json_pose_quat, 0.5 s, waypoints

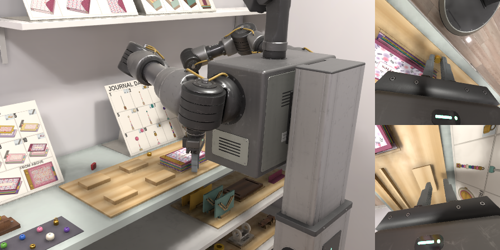R 611 -252 903, -1 0 -100, 100 4 -1, 29. L 368 -41 851, 0 0 -100, -54 84 0, 17. Base. Camera -556 945 1466, 66 -68 -32, -71 -70 1
{"right": {"position": [0.611, -0.252, 0.903], "rotation": [0.002, -0.691, -0.723, 0.002], "gripper": 0.029}, "left": {"position": [0.368, -0.041, 0.851], "rotation": [0.000, -0.281, 0.960, -0.002], "gripper": 0.017}, "base": [0.000, 0.000, 0.000]}

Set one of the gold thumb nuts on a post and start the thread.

{"left": {"position": [0.369, -0.041, 0.883], "rotation": [0.000, -0.331, 0.944, 0.002], "gripper": 0.013}}
